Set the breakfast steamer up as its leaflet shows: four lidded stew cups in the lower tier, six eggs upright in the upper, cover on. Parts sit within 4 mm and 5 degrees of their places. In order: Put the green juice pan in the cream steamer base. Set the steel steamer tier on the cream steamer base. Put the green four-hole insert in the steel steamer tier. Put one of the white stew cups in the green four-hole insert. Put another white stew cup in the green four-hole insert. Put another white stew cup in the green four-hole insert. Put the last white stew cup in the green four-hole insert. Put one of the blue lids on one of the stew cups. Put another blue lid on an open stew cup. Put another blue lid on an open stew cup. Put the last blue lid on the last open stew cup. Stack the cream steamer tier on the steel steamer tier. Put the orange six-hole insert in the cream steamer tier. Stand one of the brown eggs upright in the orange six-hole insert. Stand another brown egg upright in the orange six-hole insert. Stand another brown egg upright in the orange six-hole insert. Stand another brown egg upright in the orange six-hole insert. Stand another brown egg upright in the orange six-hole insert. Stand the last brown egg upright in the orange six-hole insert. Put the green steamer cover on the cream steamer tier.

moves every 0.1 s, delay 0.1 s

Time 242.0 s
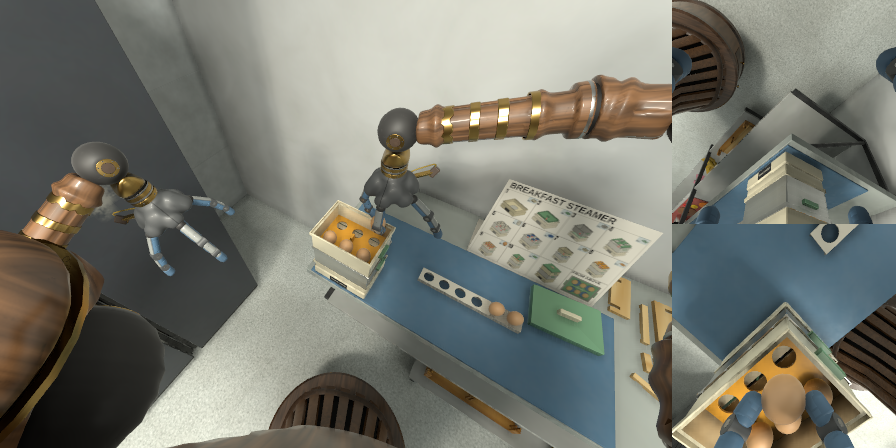C553 R536644363509600502448506415161t500358658i640500660m501539679r460500680e620542318 L405651351527596503425520563195t500610679i610500679m500390679r390500679e344620260

R500513498503497499500
R500518498503498499500
R501521499502499500500e496512505
R501523499e496513505
R501522498
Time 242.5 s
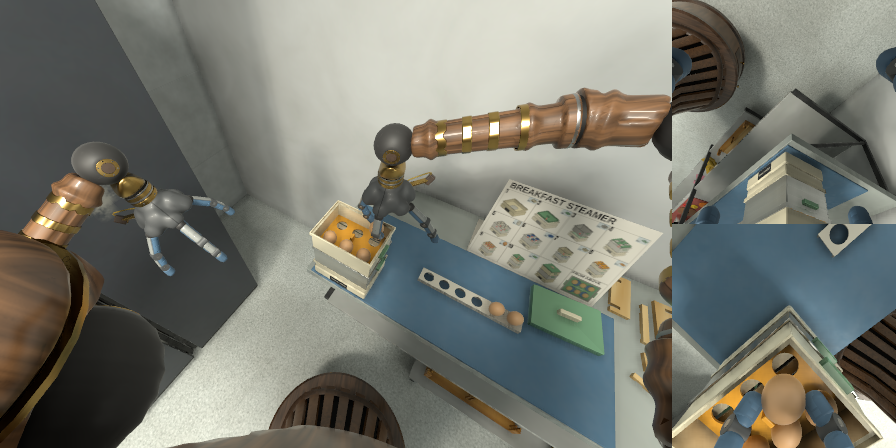C553 R536652363510599505451510413161t500358658i640500660m501539679r460500680e619546320 L405651351527596503425520563195t500610679i610500679m500390679r390500679e344620260

R501519498
R501516498
R501513499
R501510498
R501508498
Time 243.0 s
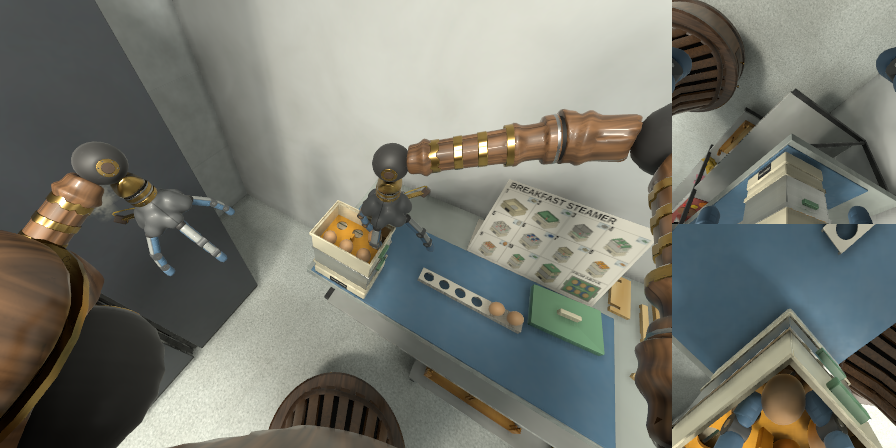C553 R536662363510599505451509413161t500358658i640500660m501539679r460500680e618553322 L405651351527596503425520563195t500610679i610500679m500390679r390500679e344620260

R501505499
R501502499
hold
hold
Rm500503500r497500500
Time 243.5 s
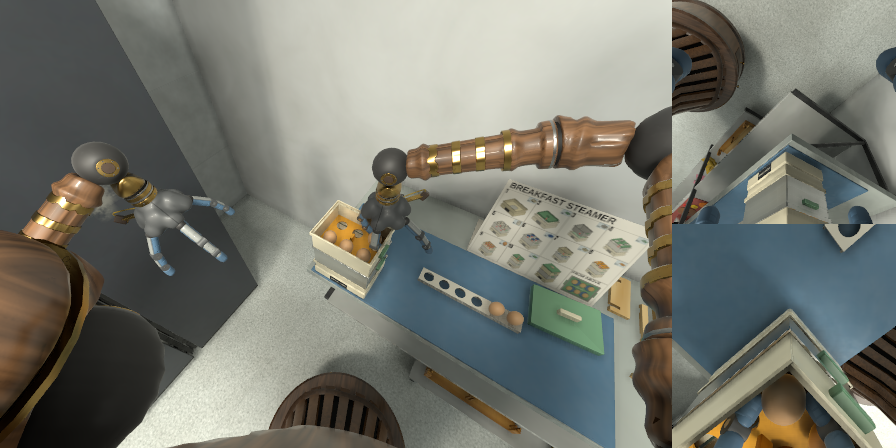C553 R536664363509599506451509413160t500358658i640500660m502538679r460499679e619554322 L405651351527596503425520563195t500610679i610500679m500390679r390500679e344620261

hold
Rm499503499r497500499
Rm499503499r497501499
Rm499503500r496501500
Rm500505501r498500501
Rm500504501r498500501
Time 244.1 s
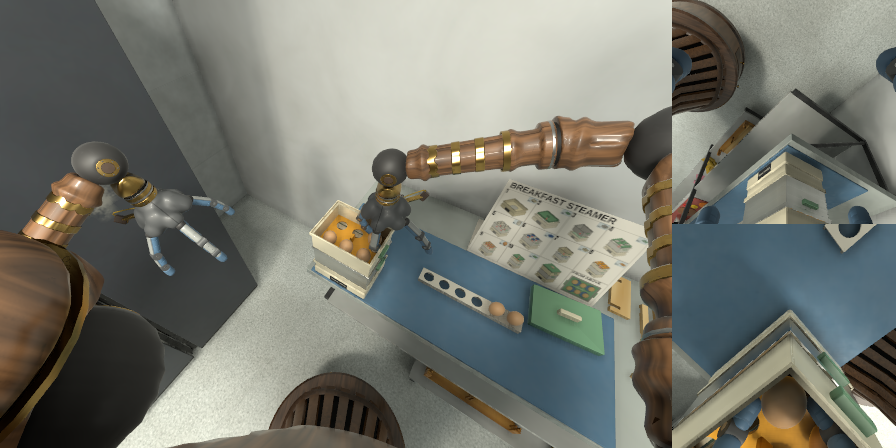C553 R536665363509599506451510413164t500358658i640500660m501542678r456500679e618555322 L405651351527596502425520563195t500610679i610500679m500390679r390500679e344620260

Rm499503501
Rm499502500r498500500
hold
hold
R501487498e497489500
R501473498
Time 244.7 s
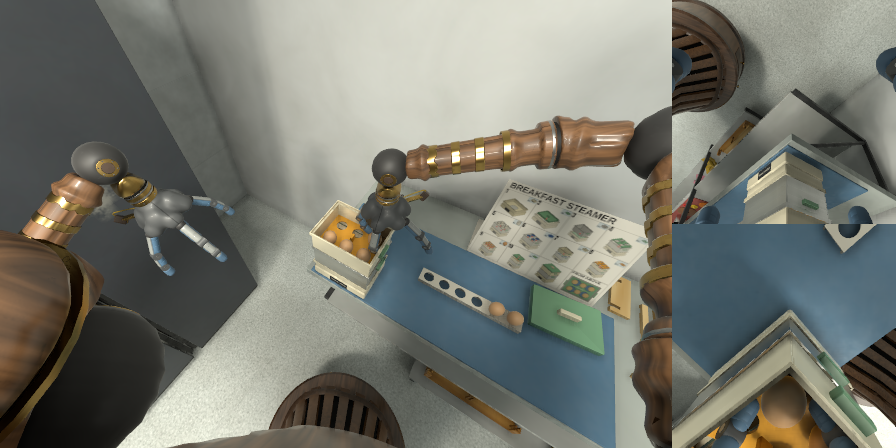C553 R536664363510599505451509413169t500358658i640500661m500547679r453500679e618554322 L405651351527596502425520563195t500610679i610500679m500390679r390500679e344620260

R505460497
R513455494e513474486
R530459487499501500500e525472476
R546470480499503501500e538478465
R556483476499503502500e544486458
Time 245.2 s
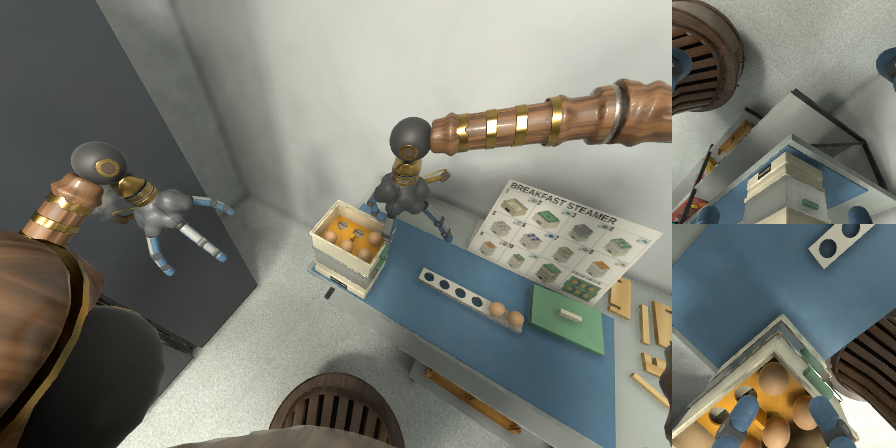C553 R545644359510599506450510414169t500358658i640500660m500547679r453500679e626540314 L405651351527596503425520563195t500610679i610500679m500390679r390500679e345620260

R561494475498502501500e545494455
R561500475498502501500e541497454
R559502475499503501500e537497452
R558505475499503501500e534499450
R559507475499503501500e530501449
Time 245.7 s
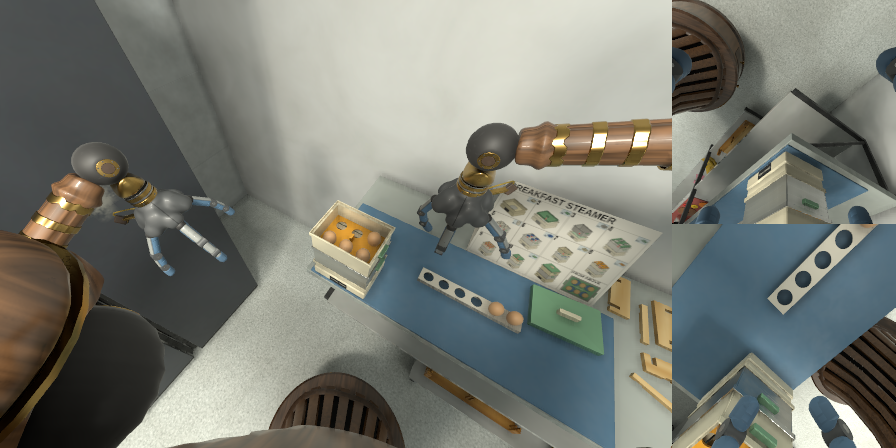C553 R576642346507600504446507416169t500358658i640500660m500547679r453500679e648535288 L404651351527596503425520563195t500610679i610500679m500390679r390500679e344620260

R559510475499503501500e528504448
R558514475499504501500e524506450
R557519475499504501500e520509453
R555522476499503500500e518512455
R552528477499503500500e514517462
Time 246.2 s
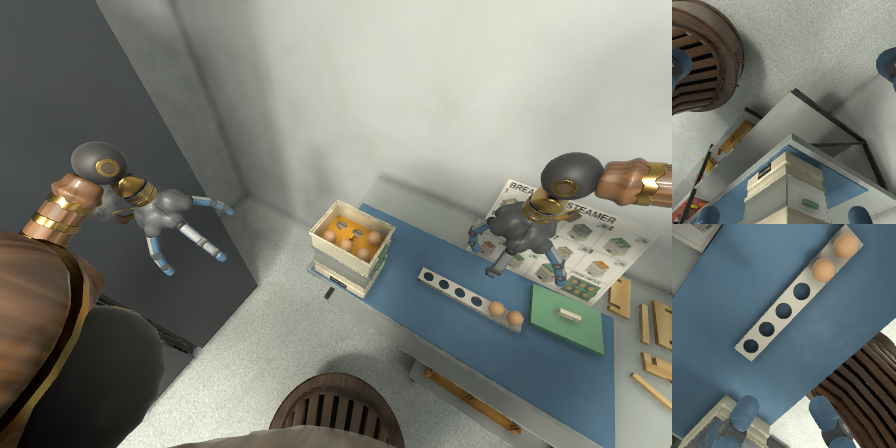C553 R608650333504600502441504420169t500358658i640500660m500547679r453499679e663538259 L404651351527596503425520563195t500610679i610500679m500390679r390500679e344620261

R548534479499503501500e512518466
R543541482500503501500e509524475
R537547484500503500500e508529482
R529550487500502500500e506533490
R521550491500502500500e504535497
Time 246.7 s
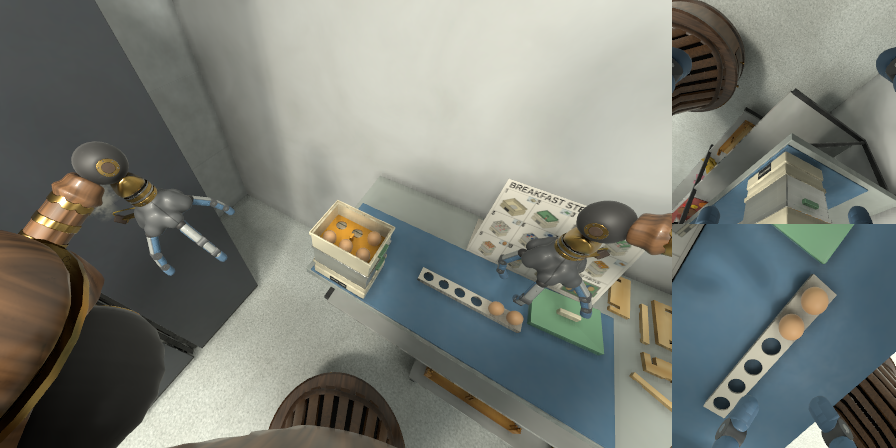C553 R631672323502600500437501423169t500358658i640500660m500547679r453499679e669550241 L404650351527596503425520563195t500610679i610500679m500390679r390500679e343620261

R512546494e503532500
R506539496e501528504
R502529498501501499500e500522506
R500520499e499515506
R500510499500501500500
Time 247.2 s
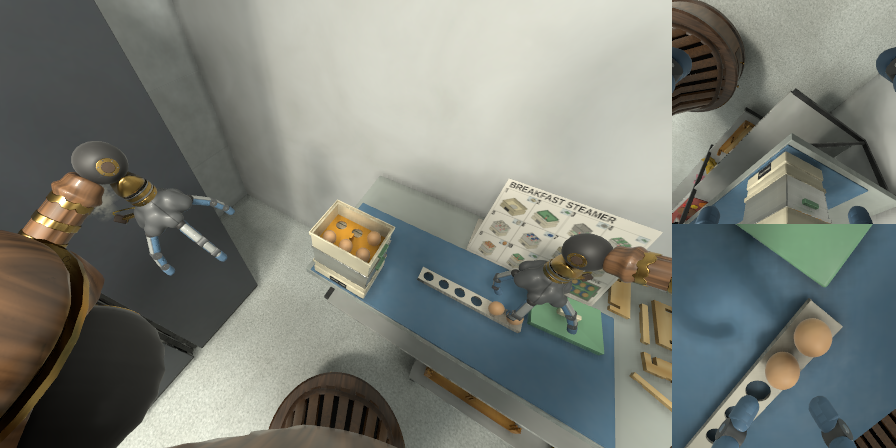C553 R636694320502600500435501424169t500358658i640500660m500547679r453500679e671566240 L404651351527596503425519563195t500610679i610500679m500390679r390500679e343620261

R499503499
hold
hold
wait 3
R499499500
hold
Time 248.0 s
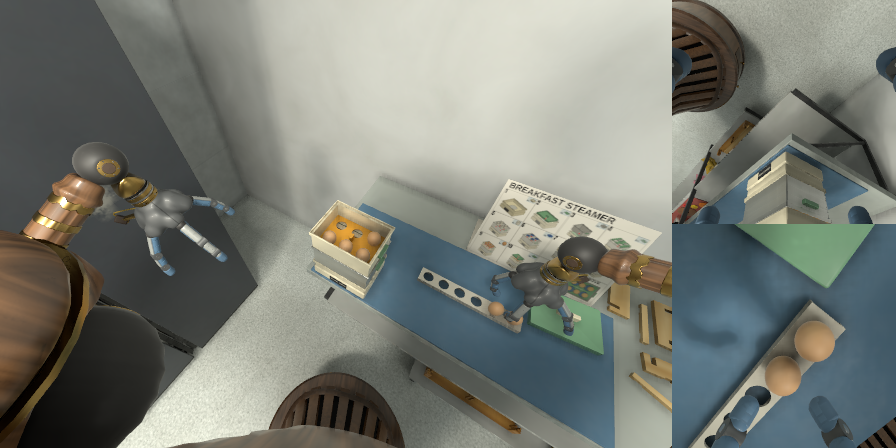C553 R636696321501600500435501424169t500358658i640500660m500547679r453500679e671568241 L404651351527596503425520563195t500610679i610500679m500390679r390500679e344620261

hold
hold
R500509498
R500517498
R500520499
R501517500
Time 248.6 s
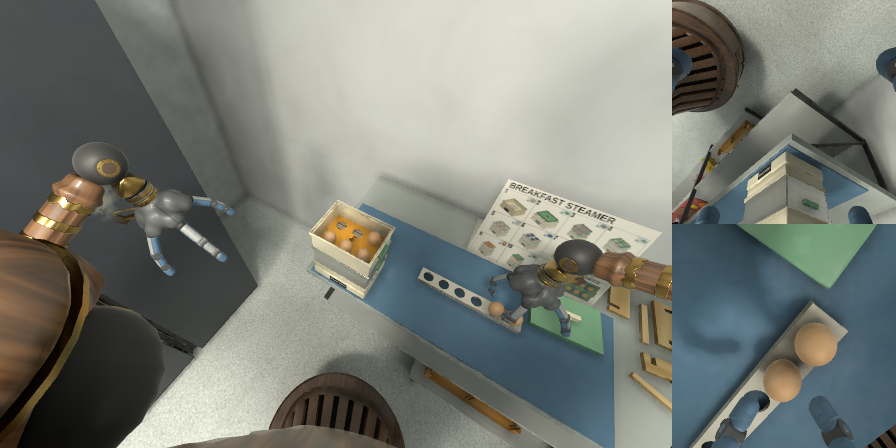C553 R636699321501600500435501424169t500358658i640500661m500547679r453500679e671571242 L404651351527596503425520563195t500610679i610500679m500390679r390500679e344620261

R500513499
R500509499
R500504499
hold
hold
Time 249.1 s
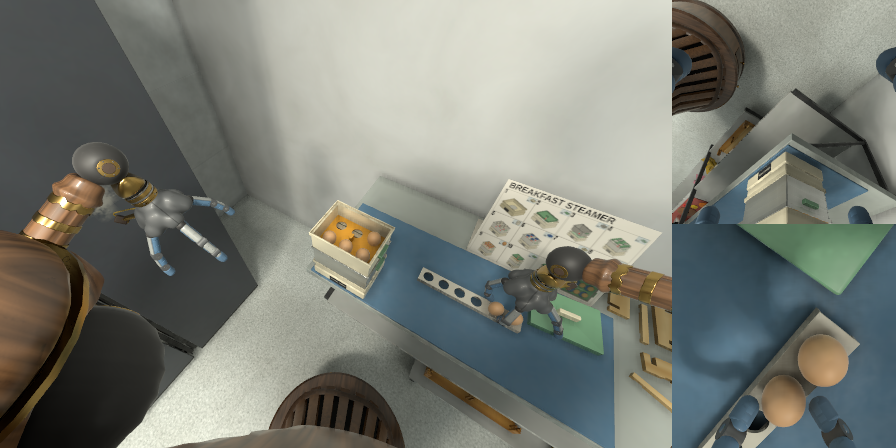C553 R636706321501600500435501424169t500358658i640500660m500547679r453500679e670576243 L404651351527596503425520563195t500610679i610500679m500390679r390500679e344620261

Rm500497501r503500501
hold
Rr504500500
Rm500497500r505500499
Rm500496500r505501499
Rm500496500r505501499
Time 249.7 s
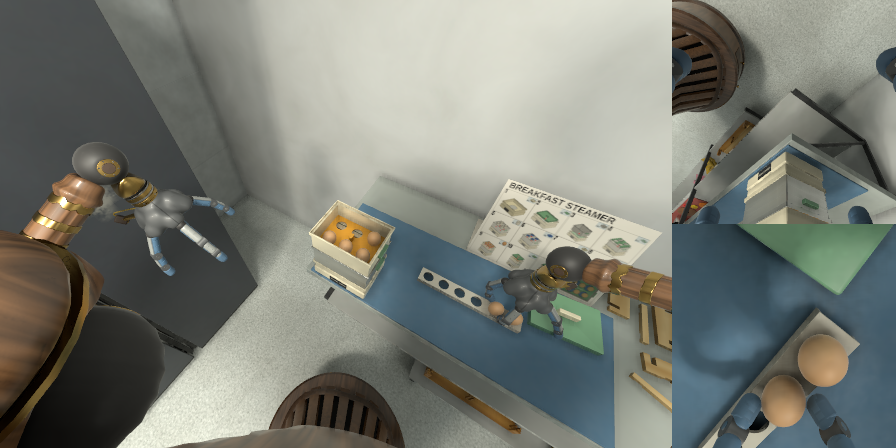C553 R636706321501600500435501424166t500358658i640500660m500544680r457499680e670576243 L404651351527596503425520563195t500610679i610500679m500390679r390500679e344620261

Rm500496500r505501499
Rm499495499r505501499
Rm499494499r505501499
Rm498494498r505502499
Rm497494498r506503498
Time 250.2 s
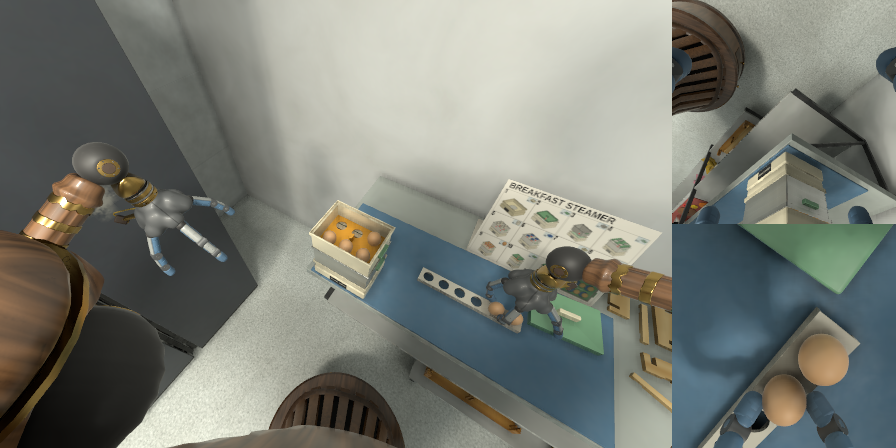C553 R636706321501600500435501424162t500358658i640500660m501540680r460499679e670576243 L404651351527596503425520563195t500610679i610500679m500390679r390500679e344620261

Rm497494498
R500500499m496494498r506504498
hold
hold
hold
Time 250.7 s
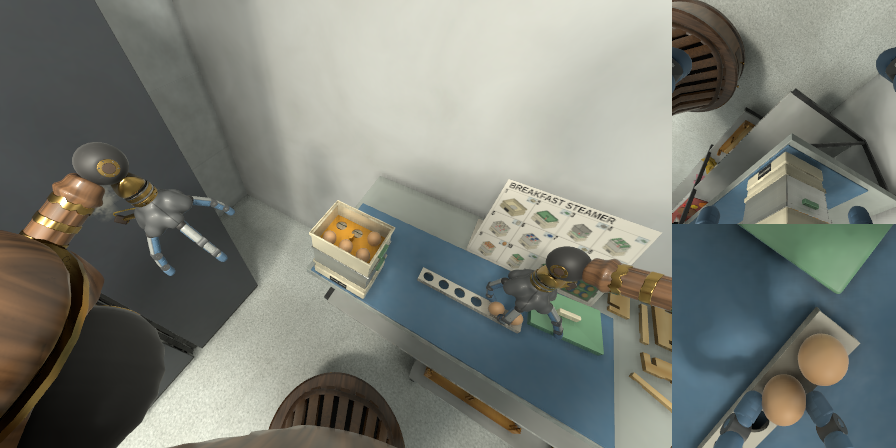C553 R636706321501600500435501424161t500358658i640500661m501539680r460499679e670576243 L404651351527596503425520563195t500610679i610500679m500390679r390500679e344620261

hold
R500490499
R500478499501499499500
R499465500501496499500
R495455501500493500500e501466500 Le500501502
R489447504499490500500e499459504
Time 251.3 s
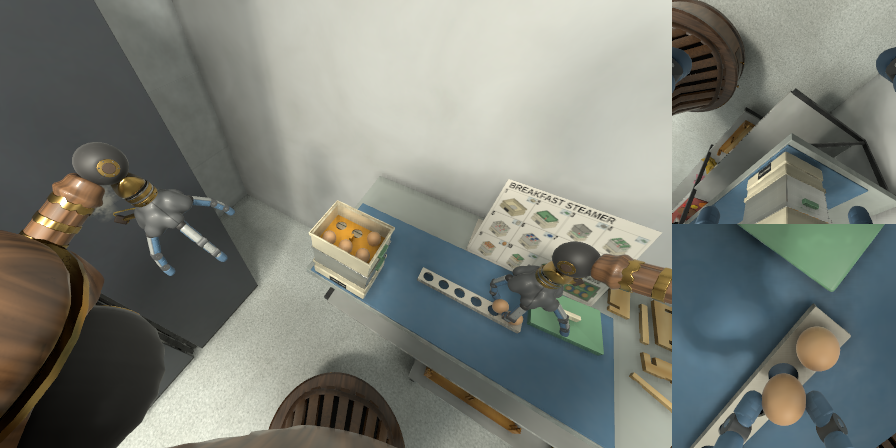C553 R636697321502600501437502423161t500358658i640500661m501539680r461499679e671570241 L404651351527596503425520563195t500610679i610500679m500390679r390500679e343620261

R483444507499488500500e496460509
R475446512500486500500e494463514
R468449515500484500500e492467520
R462454517499484500500e491474526
R457459519499483500500e488478533
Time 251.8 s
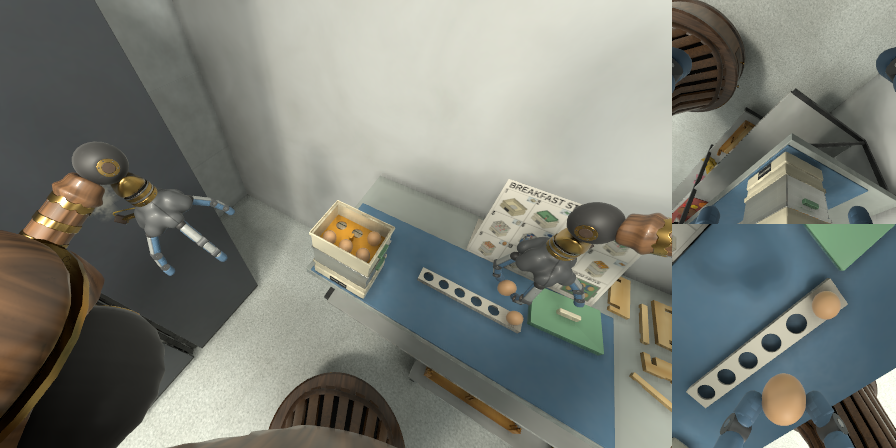C553 R625668326503600502457503410161t500358658i640500660m501539680r461499679e669548246 L404651351527596503425520563195t500610679i610500679m500390679r390500679e344620261

R453465521500482500500e487482536
R451469522500482500500e485487540
R448474523500482500500e483492544
R447477524500481500500e480493546
R447481524500481500500e477495547
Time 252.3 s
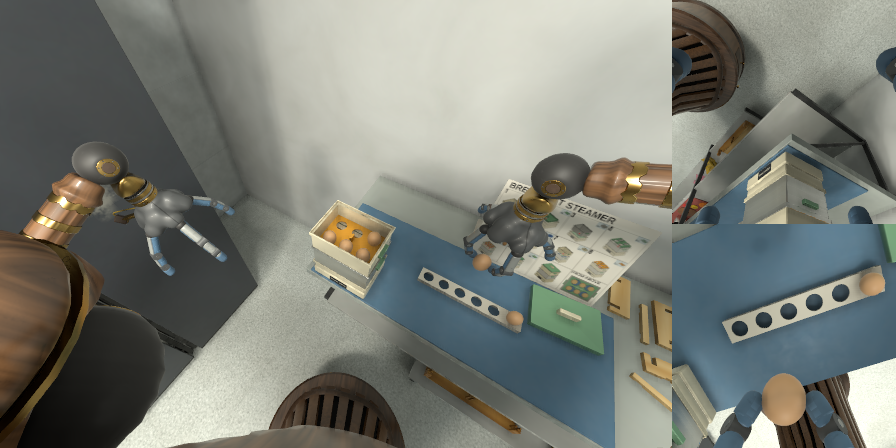C553 R600650338504600502489503401161t500358658i640500660m501539680r461499679e661538265 L404651351527596502425520563195t500610679i610500679m500390679r390500679e344620261

R447483524501481500500e475498546
R446485524501481500500e473501546
R446487524501481500500e470503546
R445490525501481501500e467504545
R445491525501481501500e464506544
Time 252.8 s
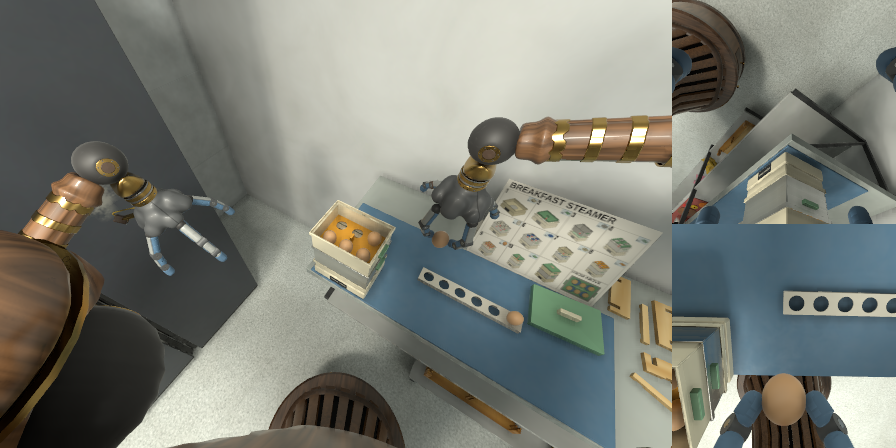C553 R570641353504600504526503404161t500358658i640500660m501539680r461499679e647536291 L404651351527596502425520563195t500610679i610500679m500390679r390500679e344620261

R445492524501481500500e463508542
R445494524501482500500e460508540
R445495524502483501500e458508537
R446496525502484501500e457509534
R447497525502485500500e455510532
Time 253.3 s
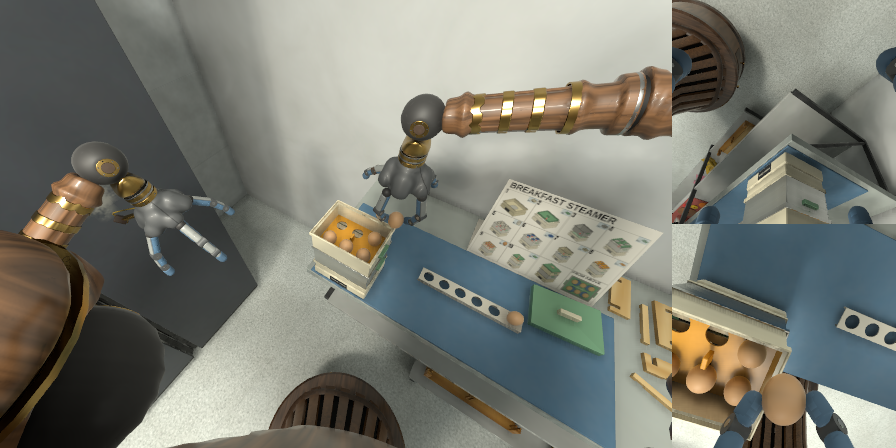C553 R539637367502600506558504419161t500358658i640500660m501539680r461499679e626539313 L404651351527596502425520563195t500610679i610500679m500390679r390500679e344620260

R447498524502486500500e453512530
R451500521501488501500e457512525
R458502519501490501500e462513520
R468507515502492501500e469513515
R476512511502494501500e474513512
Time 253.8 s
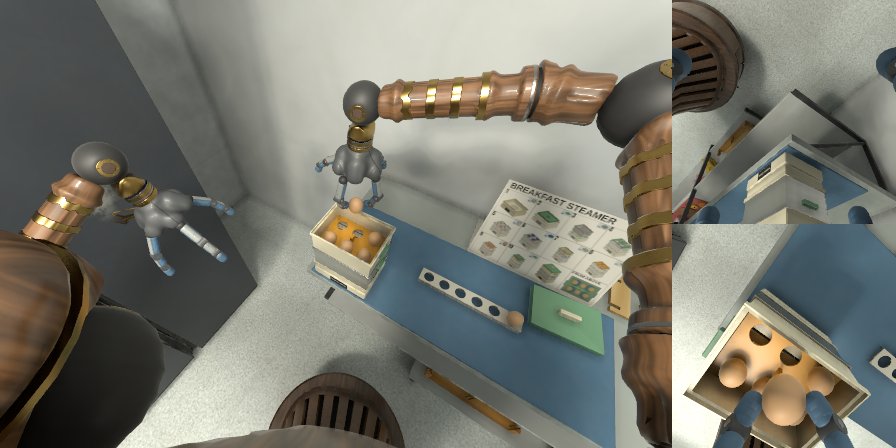C553 R511637380501600507577504436161t500358658i640500661m501539680r461499679e602545328 L405651351527596502425520563195t500610679i610500679m500390679r390500679e345620260

R486514507502495501500
R494513503501497500500
R499509500501499500500
R501502499
hold
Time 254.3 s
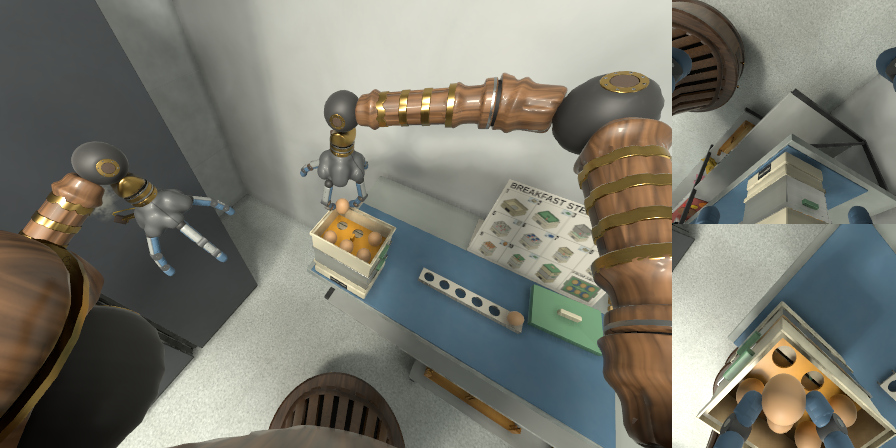C553 R503644385500600508582505443161t500358658i640500660m501539680r461499679e594550332 L405651350527596503425520563195t500610679i610500679m500390679r390500679e344620260

hold
hold
hold
R502499498
R502498498
hold
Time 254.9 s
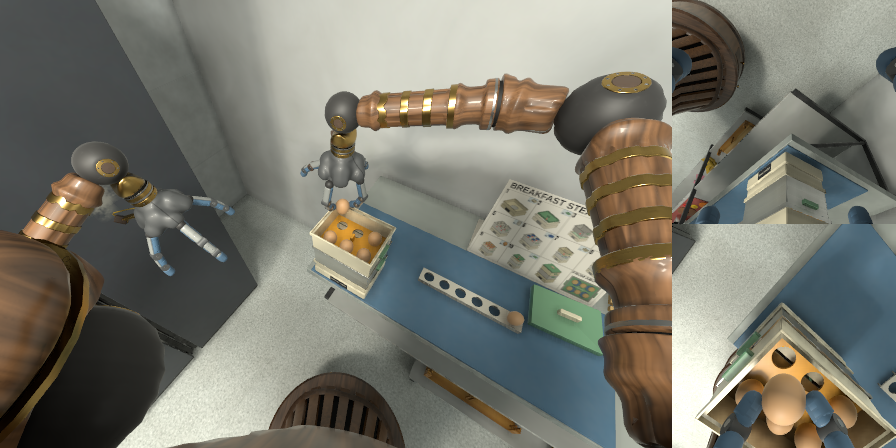C553 R504644384500600508582505442161t500358658i640500661m501539680r461499679e595550332 L405651350527596502425520563195t500610679i610500679m500390679r390500679e344620260

hold
hold
R501506499499500499500
R500513499498500498500
R500518499498500498500e488510505
R500521498e491511504
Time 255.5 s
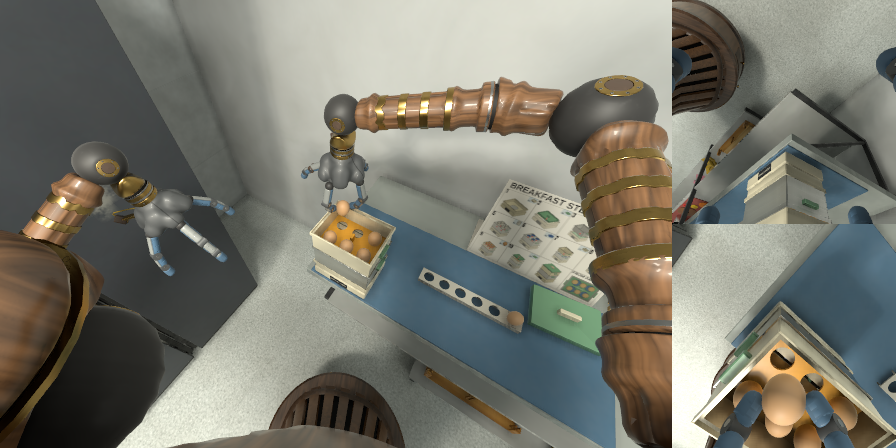C553 R504647385501600507582503442161t500358658i640500660m501539680r461499679e593552333 L405651351527596503425520563195t500610679i610500679m500390679r390500679e344620260

R501522498e495514503
R501522498e495515503
R501520499
R501517498
R501513498
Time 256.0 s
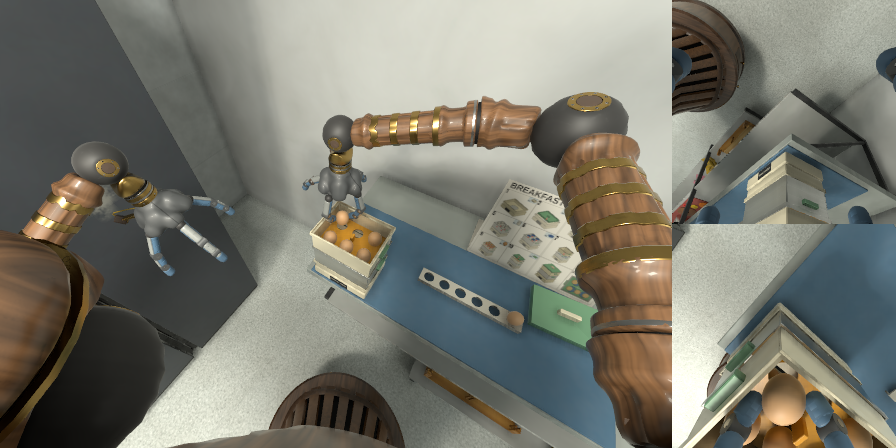C553 R504659385502600506582501442161t500358658i640500660m501539680r461499679e591559334 L405651350527596503425520563195t500610679i610500679m500390679r390500679e344620260

R501511498
R501507499
R501505499
hold
hold
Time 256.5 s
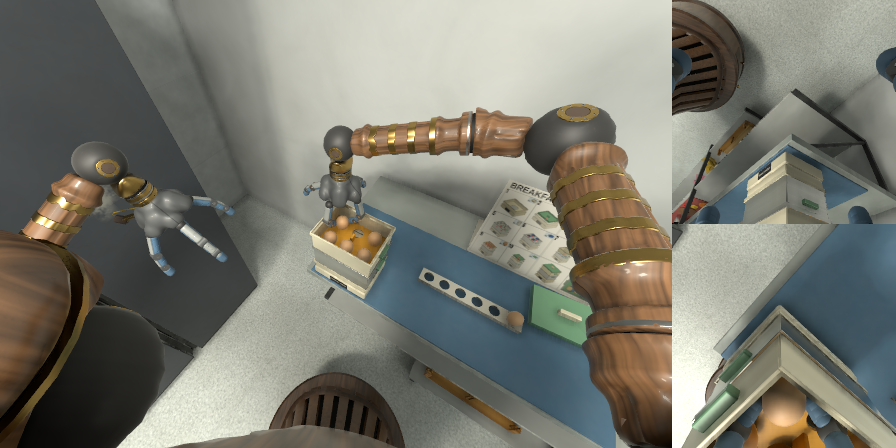C553 R504665385502600506582502442161t500358658i640500660m501539679r461499679e591562335 L405651351527596503425520563195t500610679i610500679m500390679r390500679e344620260

hold
Rm500503500r497500500
hold
Rm500503499r497500499
Rm499503499r497500499
Rm499503500r496500500
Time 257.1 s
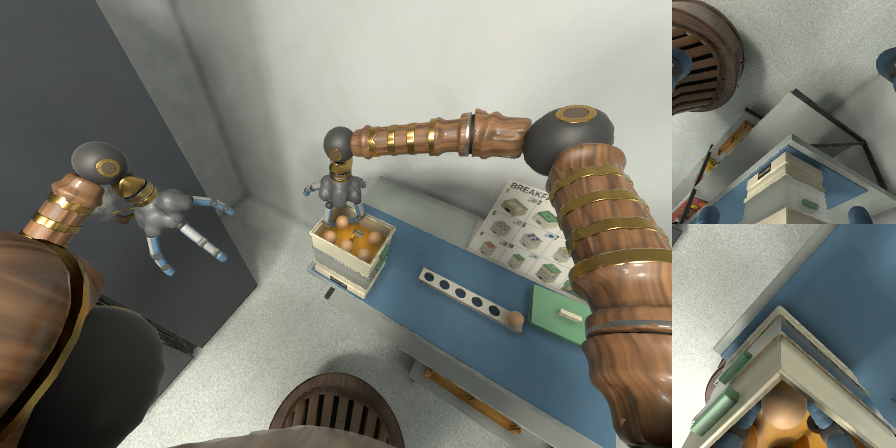C553 R504665385502600506582502442164t500358658i640500660m501542679r458499678e591563334 L405651351527596502425520563195t500610679i610500679m500390679r390500679e344620260

Rm500505501r495500501
hold
Rm500502500r498501500
Rm499501500
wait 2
R501486498e499493500
